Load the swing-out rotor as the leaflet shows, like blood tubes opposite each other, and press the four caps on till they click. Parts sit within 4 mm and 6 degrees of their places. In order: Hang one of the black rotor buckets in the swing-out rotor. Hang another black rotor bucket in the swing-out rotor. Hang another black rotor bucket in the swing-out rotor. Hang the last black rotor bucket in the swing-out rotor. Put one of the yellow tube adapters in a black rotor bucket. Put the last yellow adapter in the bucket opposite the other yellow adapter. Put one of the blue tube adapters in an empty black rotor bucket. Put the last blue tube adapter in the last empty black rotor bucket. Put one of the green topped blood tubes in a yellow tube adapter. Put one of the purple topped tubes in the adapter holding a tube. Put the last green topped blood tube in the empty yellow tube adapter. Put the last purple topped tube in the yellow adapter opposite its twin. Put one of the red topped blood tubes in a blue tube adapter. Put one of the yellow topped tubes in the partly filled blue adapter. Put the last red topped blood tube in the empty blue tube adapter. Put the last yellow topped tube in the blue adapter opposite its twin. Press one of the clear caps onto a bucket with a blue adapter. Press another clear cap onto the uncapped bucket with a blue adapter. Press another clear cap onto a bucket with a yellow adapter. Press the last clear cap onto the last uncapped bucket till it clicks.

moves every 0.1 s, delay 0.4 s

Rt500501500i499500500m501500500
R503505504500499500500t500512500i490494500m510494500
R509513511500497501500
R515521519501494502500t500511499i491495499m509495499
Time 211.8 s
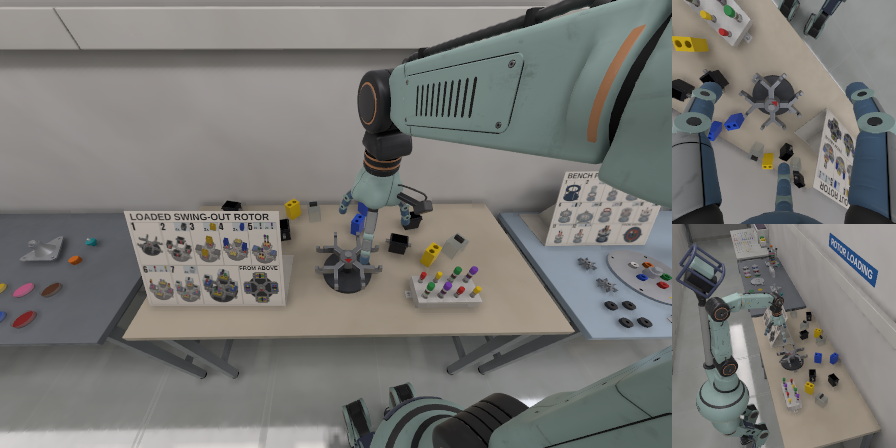C547 R517587333500600500404500472142t500418647i571541647m429541647e548506254

R520528525501492503500t500507499i491495499m509495499
R523533528502491503500t500506500i490495500m510495500
R523534529502492503500t500505500i490494500m510494500
R523534529502492503500t500506500i489494500m511494500
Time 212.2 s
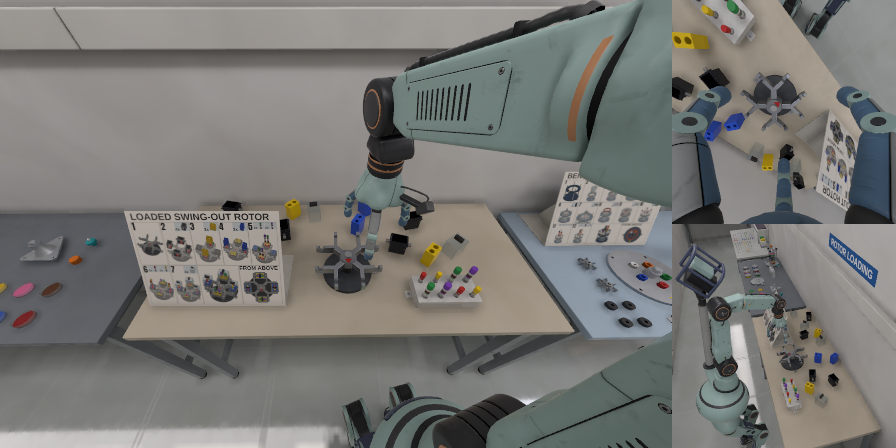C547 R520592338498600500406498467124t500430647i561535647m439535647e546506258

R524534529503491503500t500507500i490494500m510494500
R524534529503491503500t500508500i490494500m510494500
R524535530503491503500t500508500i491494500m509494500
R524535530503491503500t500508500i496497500m504497500
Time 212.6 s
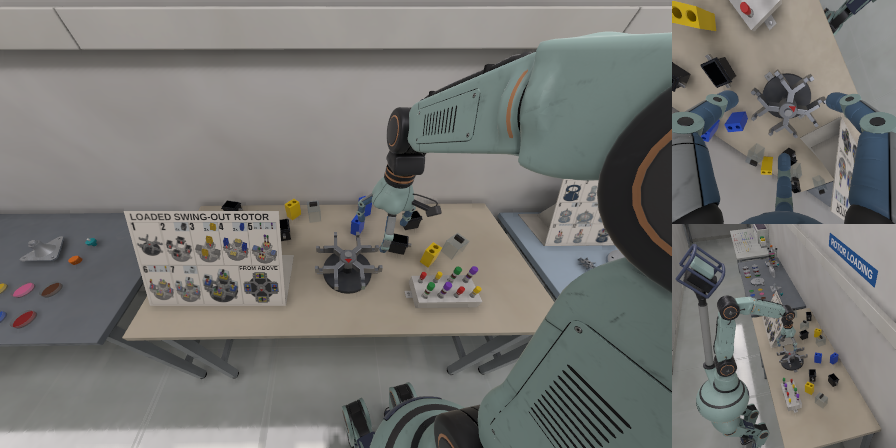C547 R530607351493600501411494455101t500438647i549529647m451529647e544509271

R524534529503491502500t500509500i496498500m504498500
R523534528503491502500t500510500
R522533528503492503500t500503500i494497499m506497499
R519530525503493502500t500512498i481489495m519489495
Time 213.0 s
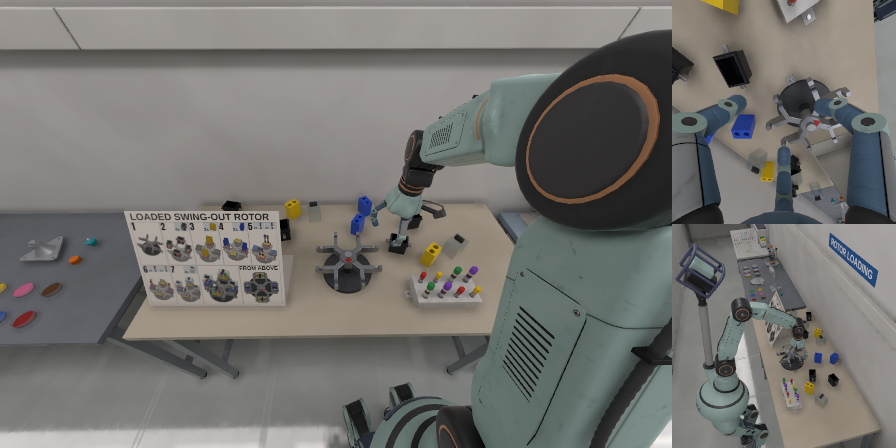C547 R540622364487599503418491443079t500447646i539522647m461522647e546515287

R517527521503494502500t500505499i494496499m506496499
R512523515502495501500t500515497i487492496m513492496
R508520510t500497501i510506502m490506502
R504515505501500500500i510506502m490506502
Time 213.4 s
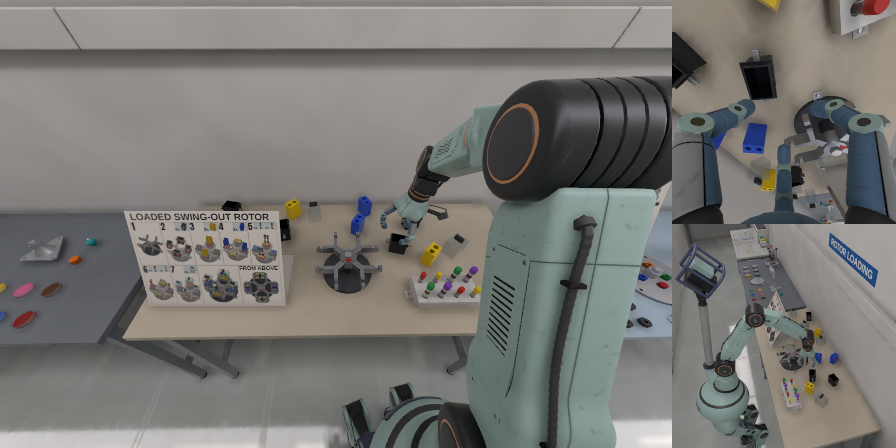C547 R549637376483599504426490433063t500456646i532519646m468519646e551525302

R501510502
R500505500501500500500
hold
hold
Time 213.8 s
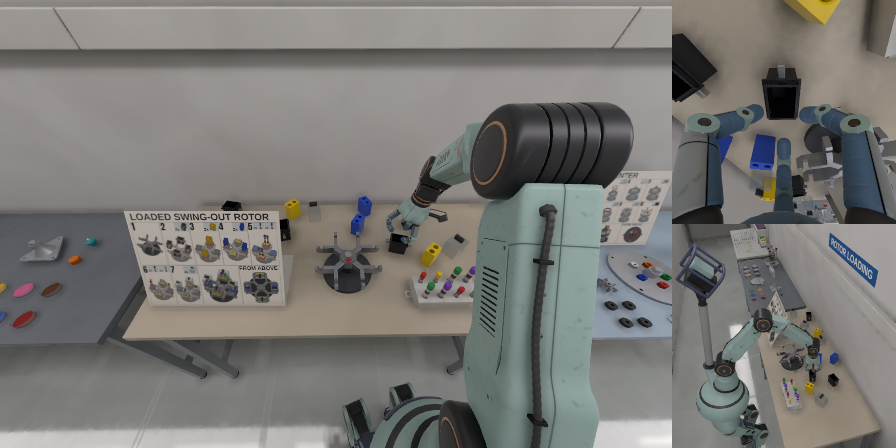C547 R553645381482598505430490430058t500461646i531518645m469518645e554531310

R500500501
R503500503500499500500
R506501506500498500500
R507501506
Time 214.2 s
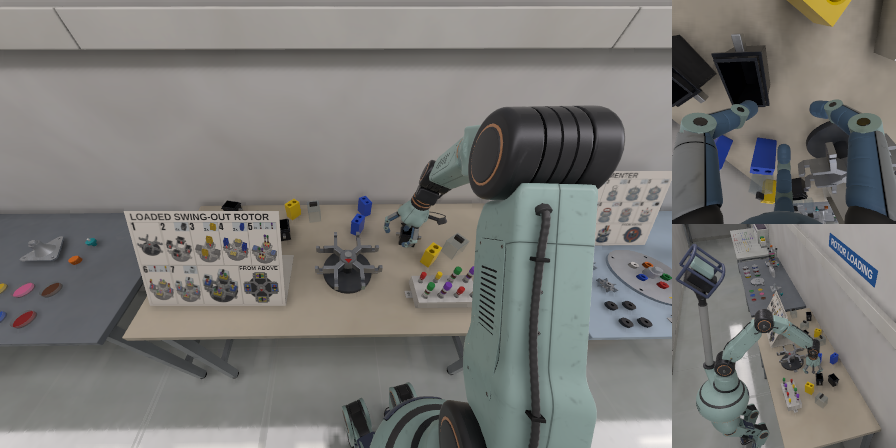C547 R553647381482598505430491430067t500458646i536521646m464521646e554531310

R505500504
hold
R501500501
hold
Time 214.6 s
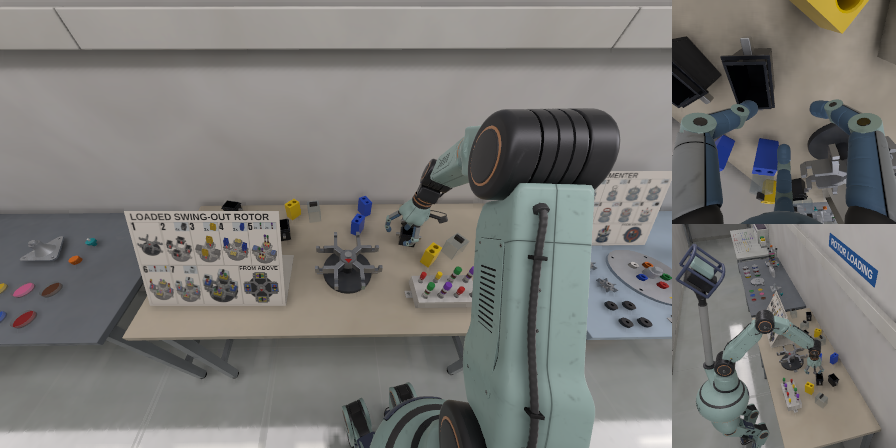C547 R555647383482598505431491428067t500458646i536521646m464521646e555532311

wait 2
R508500506500499500500
R515499511
R516499513
R514499511
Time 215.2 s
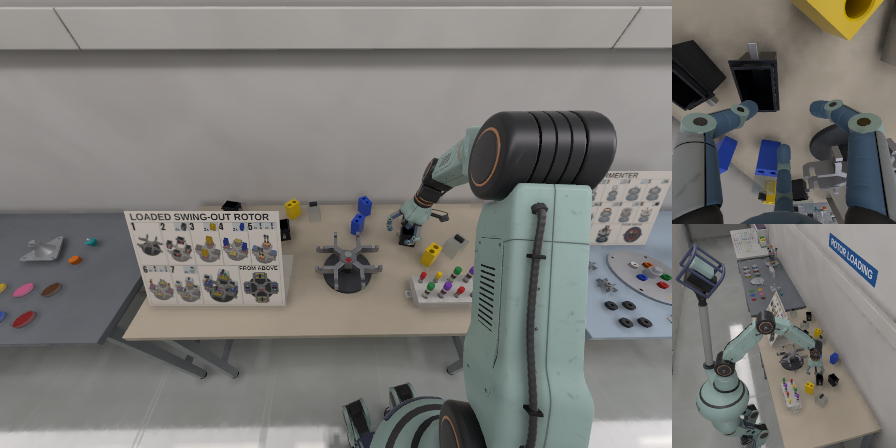C547 R556647383482598505431491428067t500458646i536521646m464521646e555533312

R510500507
R506500504
hold
R501500501
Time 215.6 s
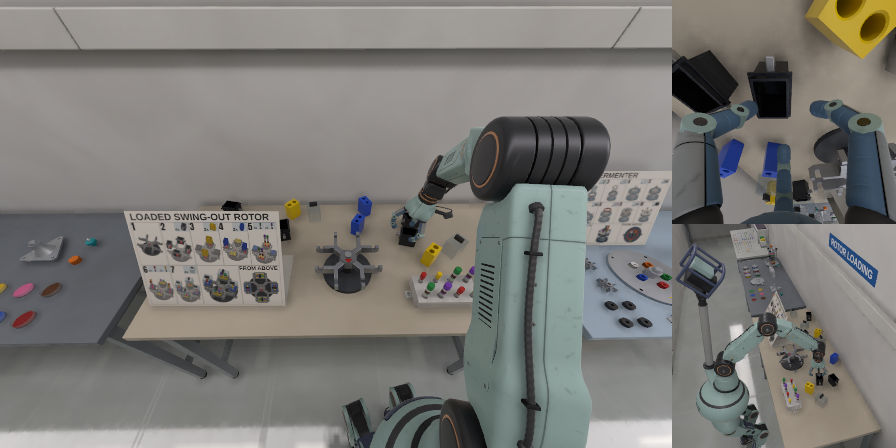C547 R561647388481598505432491428067t500458646i536521646m464521646e558536315

hold
hold
hold
R499504500500499500500
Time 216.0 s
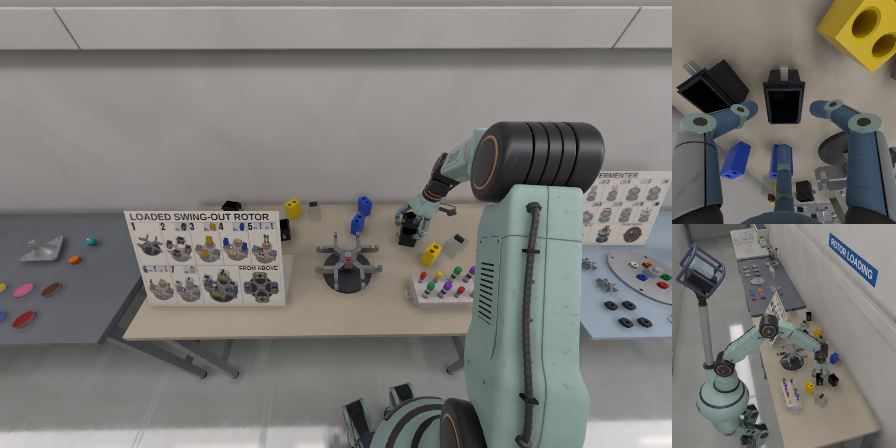C547 R564647390482598505432491428067t500458646i536521646m464521646e559537316

R499509500
R500516500
R500520500t500505500i496498500m504498500
R500516500
R500510500
Rt500505500i496498500m504498500
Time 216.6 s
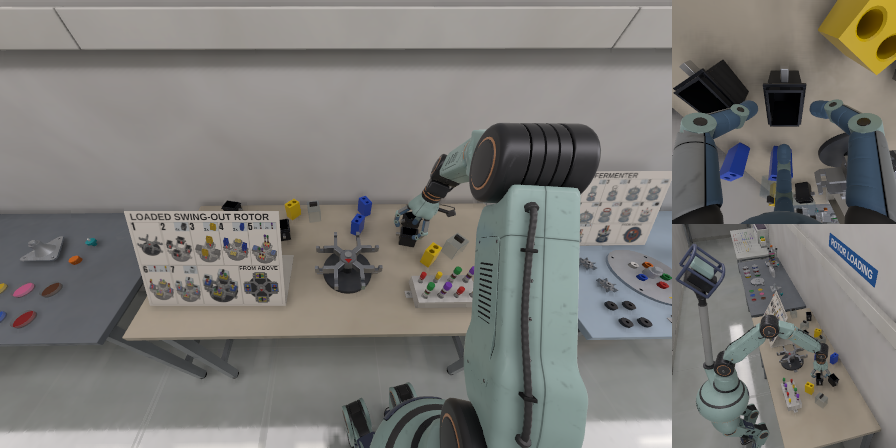C547 R564649390482598505432491427067t500458646i536521646m464521646e559539317

R500501500t500505500i496498500m504498500
Ri496498500m504498500
Rt500505500i496498500m504498500
Rt500499500i496498500m504498500
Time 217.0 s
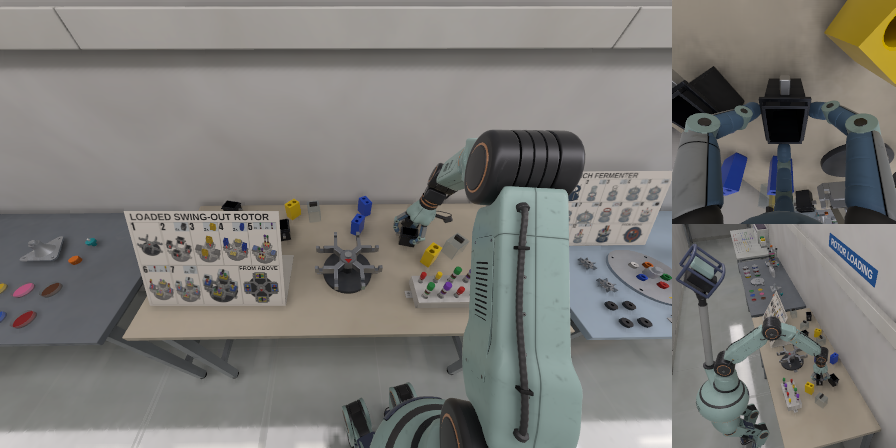C547 R564655390481598505432491427059t500463646i533519646m467519646e560541319

Rt500499500i501500500m504498500
Rt500503499i497497499m503498499
Rt500507498i493496498m506496498
hold
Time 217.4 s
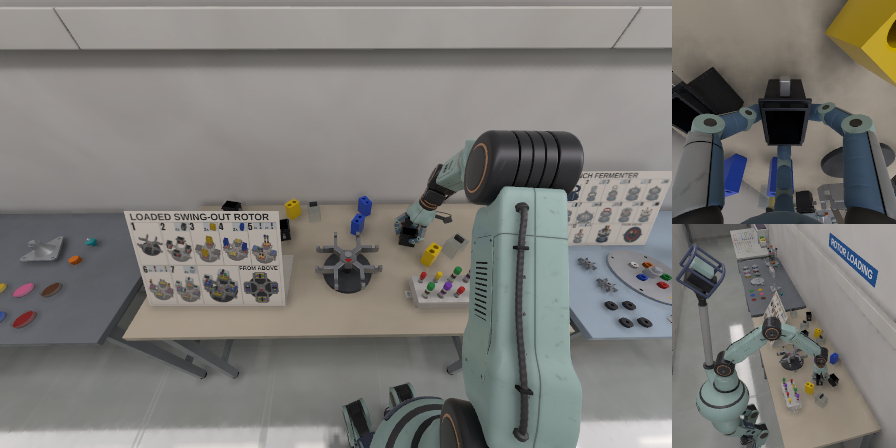C547 R564655390481598505432491427050t500467647i529517647m472517646e560541319

Rt500506499i493496498m505497498
Rm506497498
hold
R500497500
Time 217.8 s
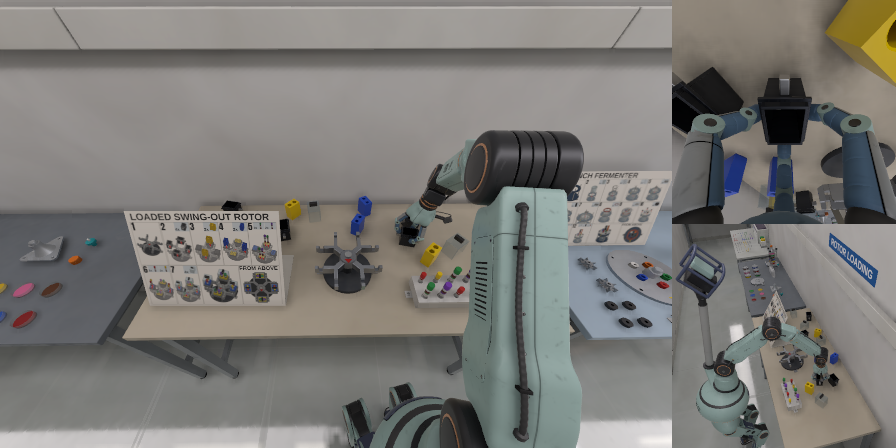C547 R564656390481598505432491427047t500468646i528517646m474515646e560541319

R500486500500499500500
R499473499500498500500
R496459499500496500500
R490452498499495500500
R478455496499495500500
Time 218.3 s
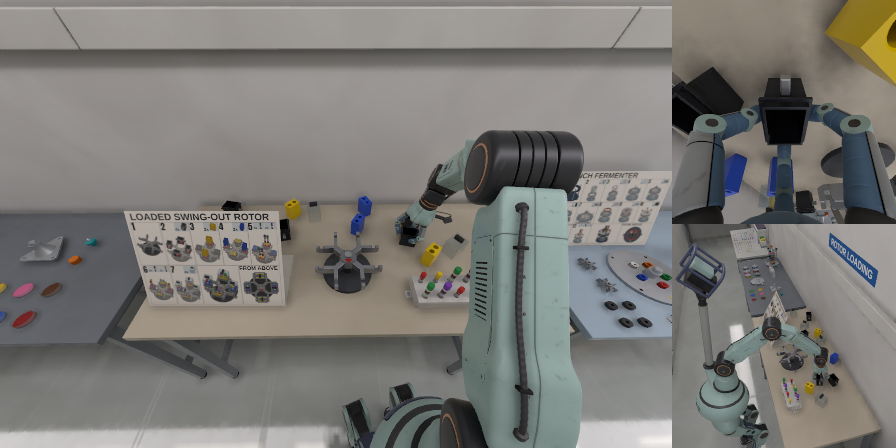C547 R564655390481598505432491427047t500469646i528517646m474515646e560540318

R466462494500495500500
R456474492500494500500
R450485491499494501500
R448494491499495501500i493496498m506498499
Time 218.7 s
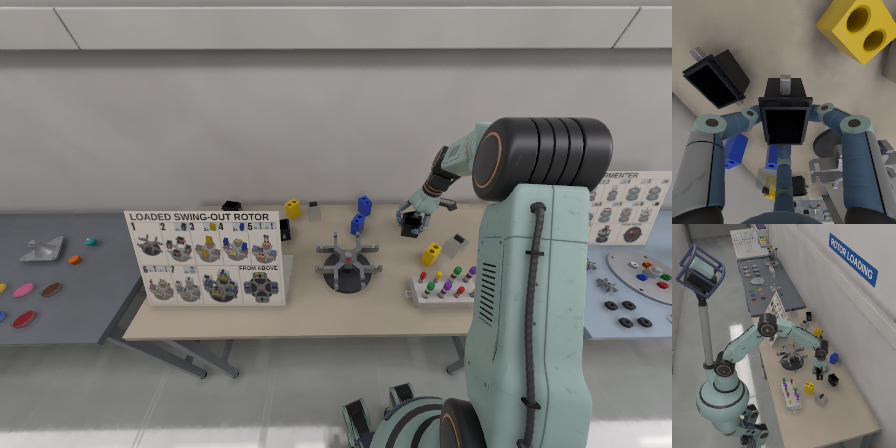C547 R560637389481598503437491423046t500469646i528517646m474515646e556532311

R447497491499495501500
R446498490500495501500
R448499491500495500500
R454500492499495500500
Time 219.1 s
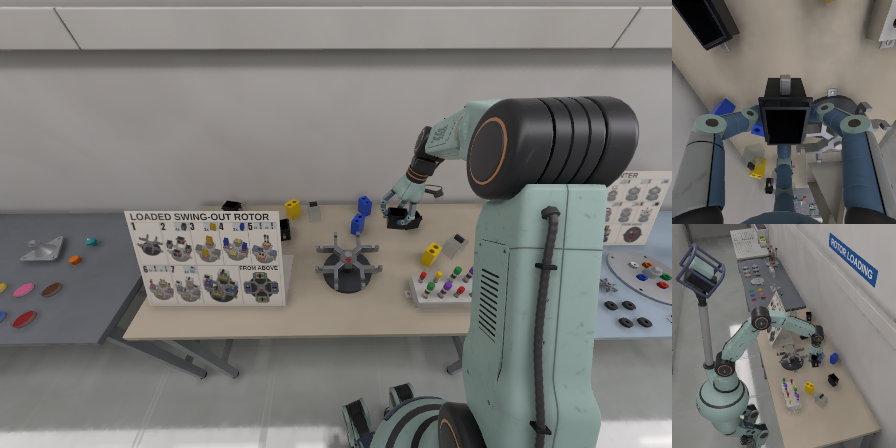C547 R541627385481598502443490418046t500469646i528517646m474515646e548527306

R460502493499496501500
R470504495500498501500
R478506496500498501500
R488507498
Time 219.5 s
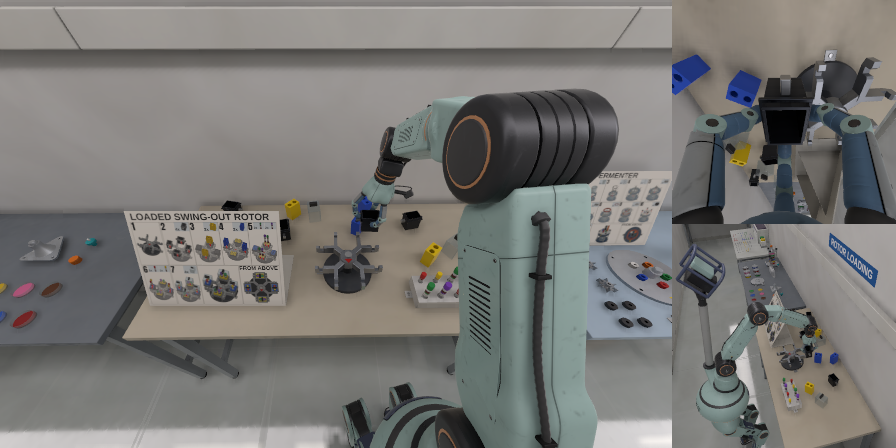C547 R518626381481598500450490414046t500469646i528517646m474516646e539526304

R496507499
R500504500
hold
R500500500
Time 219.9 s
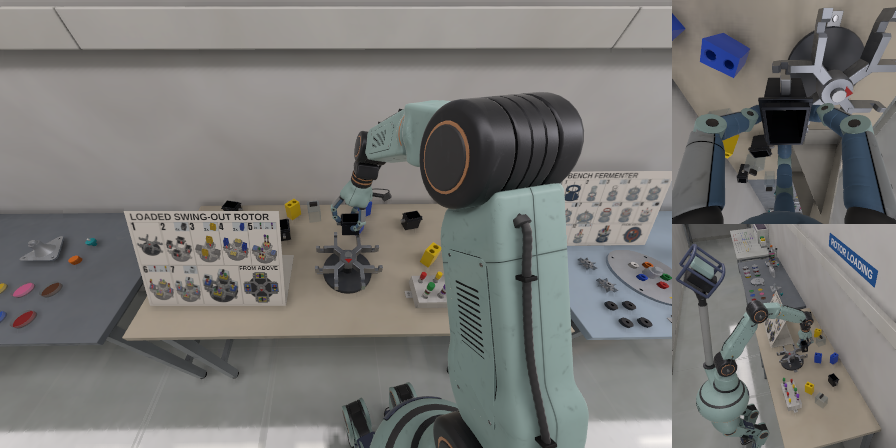C547 R505629378481598498453489412046t500469646i528517646m474516646e536527304

hold
hold
R500503501m506499498
R500507501499500501500
R500514501
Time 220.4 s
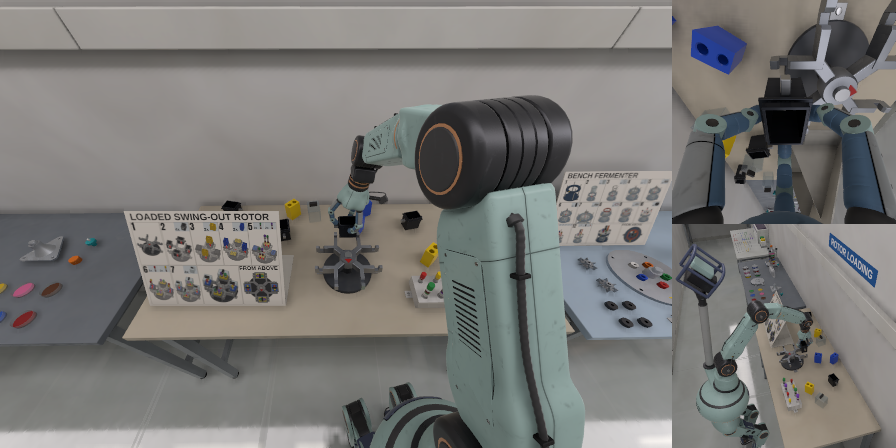C547 R505630378480598498453489412046t500469646i528517646m474516646e536528305

R500520501
R500522500
R500523500
R500518500
R500514499
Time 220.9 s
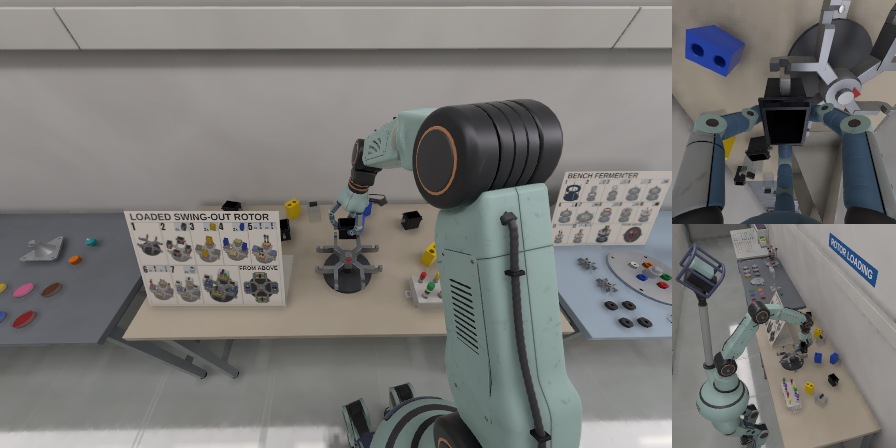C547 R505635379479598497453488412046t500469646i528517646m475517646e535530307

R500508500
R500505500
hold
hold
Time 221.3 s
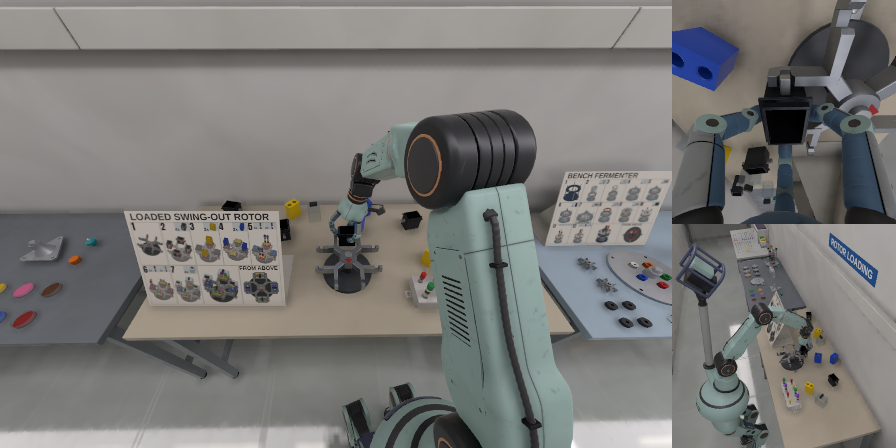C547 R505644379479598497453488412046t500469646i528517646m475517646e534533311

hold
R500500500t500502499i496498499m503499499
Rt500501500i499500500m500499500
Rt500498500i502501500m498501500
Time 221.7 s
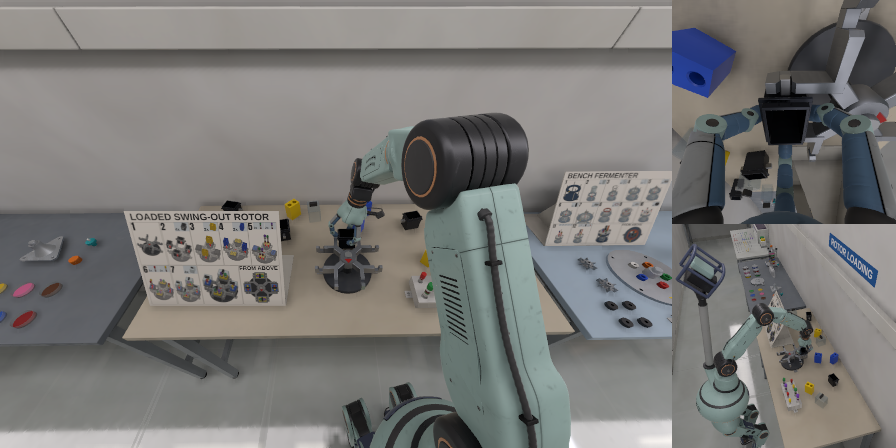C547 R505646379479598498454488412048t500469647i529518647m474517646e534534311

Rt500496500i504502500m496502500
Rt500490500i508504500m491505500
Rt500491500m492504500
Rt500494500i504501500m494502500
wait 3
R500489500500502500500t500499500i501500500m499500500
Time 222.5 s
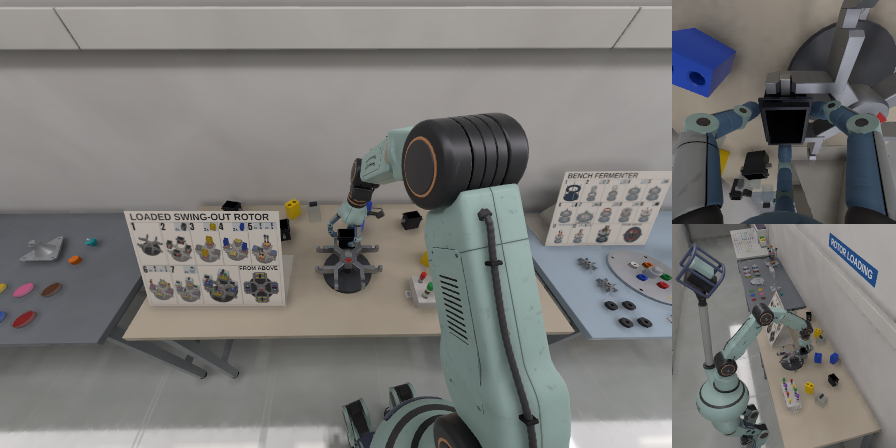C547 R505646379479598498453488412066t500459646i536521647m465521646e534534311

R501478500500504500500
R503477501500510500500
R506483502499516500500
R509487504499518501500
R512490505500519500500
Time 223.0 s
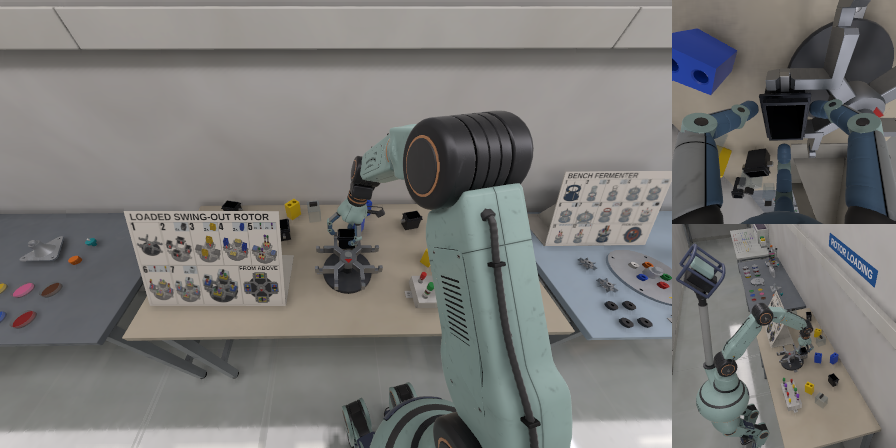C547 R505641379479598498451488414067t500458646i536520647m465520646e535532309

R514493506500519500500
R515495507500518500500
R516496507500519500500
R516498507500519500500
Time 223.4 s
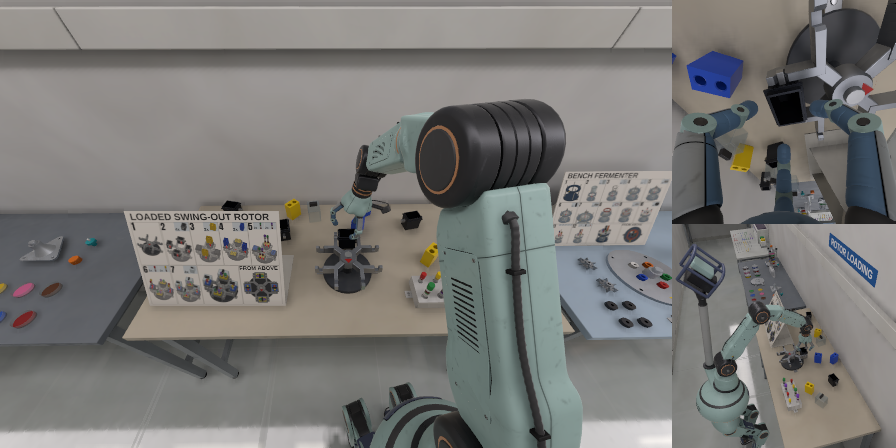C547 R509635380479598503430487430067t500458646i536520647m464520646e537528306

R516499507500519500500
R516500507499518500500
R516500507500518500500
R516501507500519499500
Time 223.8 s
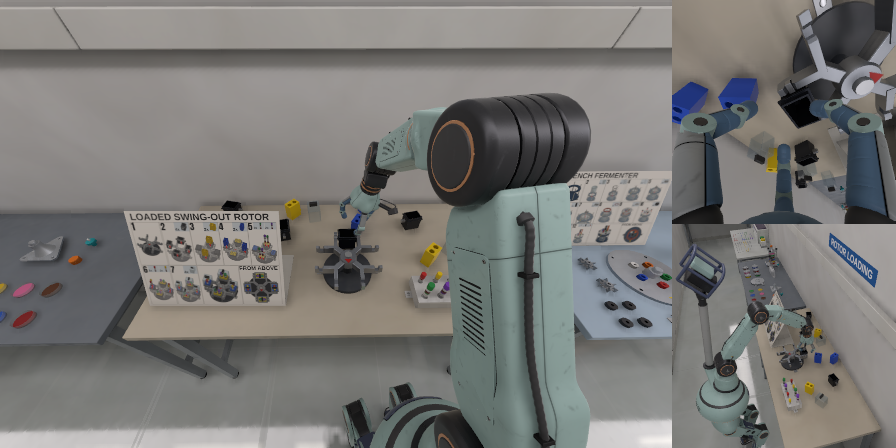C547 R516633384481598509413487452067t500458646i536521647m464520646e539527305

R516501506500519499500
R516501507500519500500
R516501507500518500500
R516502507500518500500
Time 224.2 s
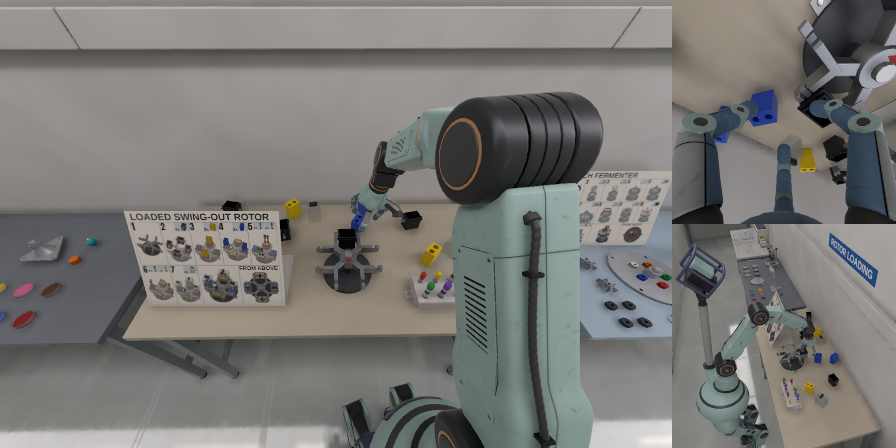C547 R523633387484598514403487479067t500458646i536521647m464520646e541527305

R515502507500518500500
R515502507500519500500
R516501507500519499500
R516501507499519499500
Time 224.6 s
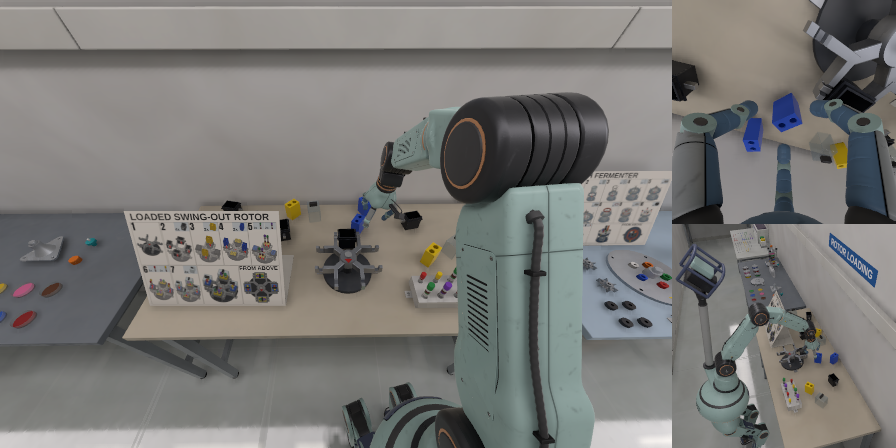C547 R530634390488598517401487507067t500458646i536521647m464520646e543527305

R516502507499519500500
R515502507500518500500
R516501508500518499500
R516502508500519499500
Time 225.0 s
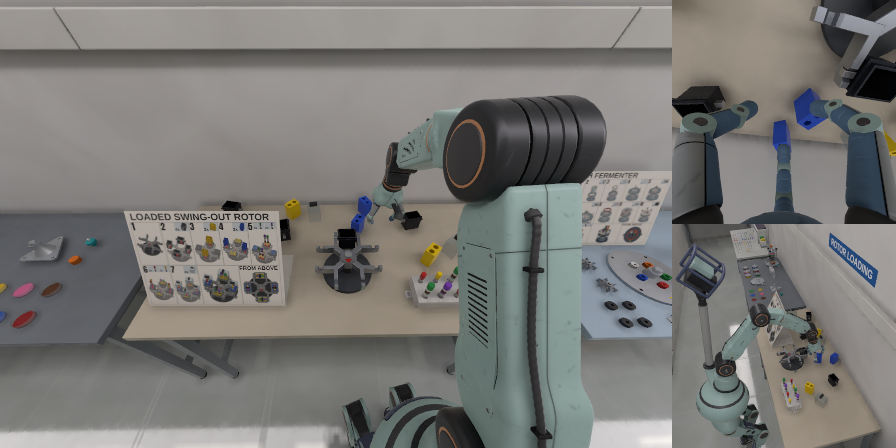C547 R537635394494598519407488536067t500458646i536521647m464520646e544528307

R516502507500519500500
R515501507500518500500
R515501507500519500500
R516502507500519499500
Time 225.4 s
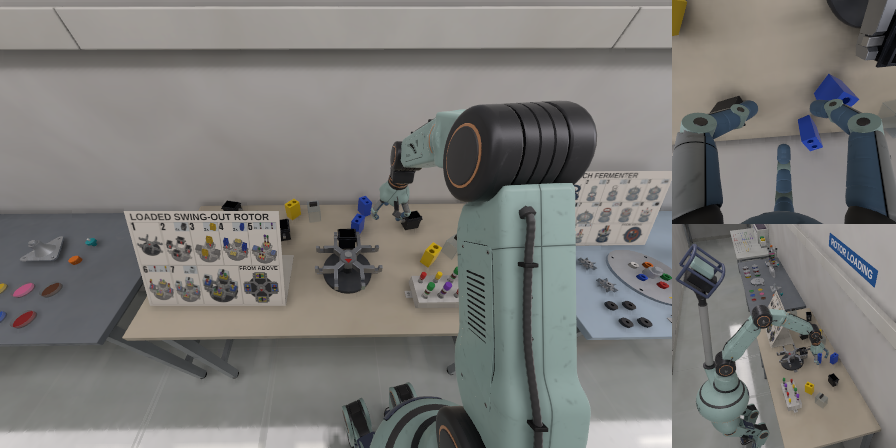C547 R544636397500598519421488561067t500458646i536521647m464520646e546530309

R516502507500519499500
R516502508500518500500
R516502508500518500500
R515502507499518499500
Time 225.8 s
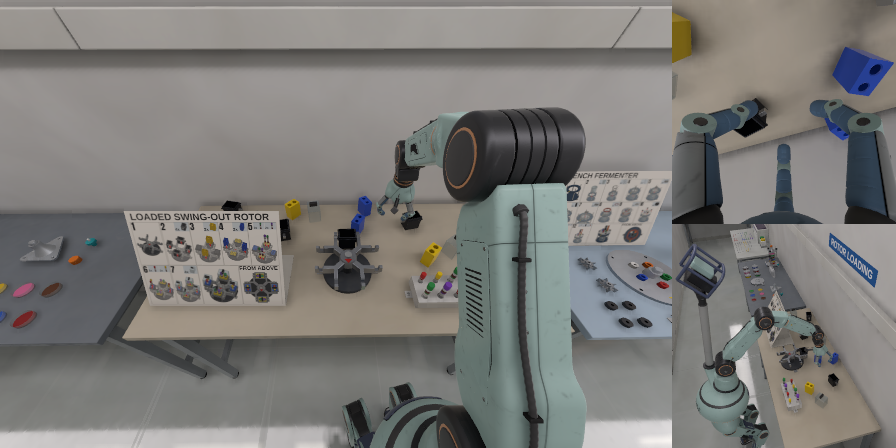C547 R551636400506598518442488580067t500458646i536521647m464520646e547533312

R515502507499519499500
R516503507500519500500
R516503507500518500500
R516503508500518499500
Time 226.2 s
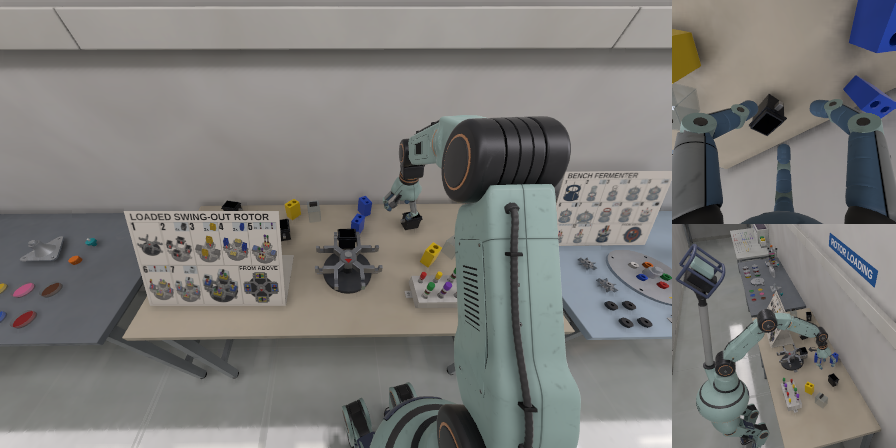C547 R558637403511598515466489594067t500458646i536521647m464520646e549537316

R515504508500519499500
R515505507500519500500
R515506507500518500500
R514508507500517499500
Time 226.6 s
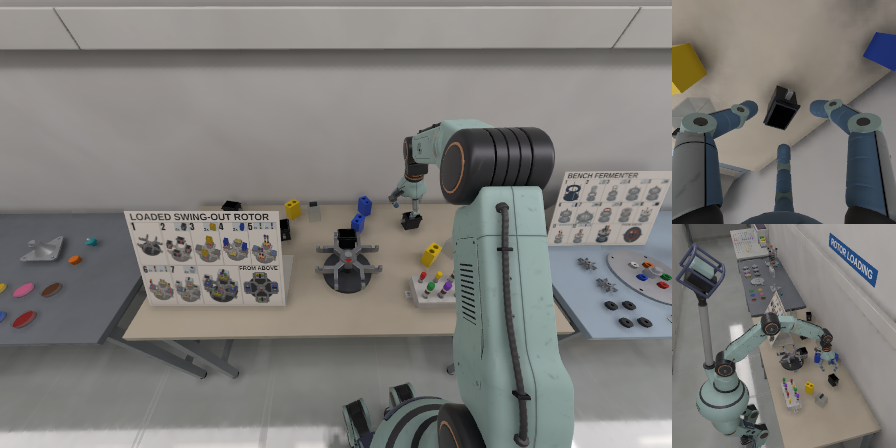C547 R565638407515598511494490599067t500458646i536521647m464520646e551542320

R512511506500513499500
R510514505500508500500
R505513503
R502509501
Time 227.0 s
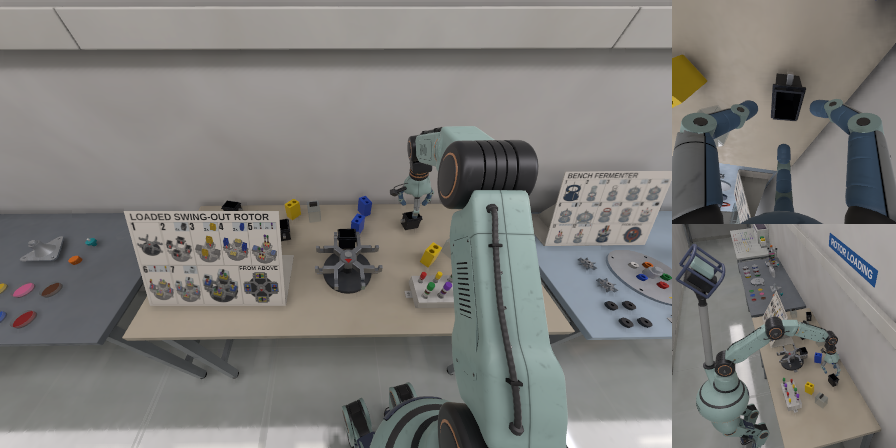C547 R572641410518598506522490597067t500458646i536520647m464520646e553549325

R500504500
R500501500
hold
hold
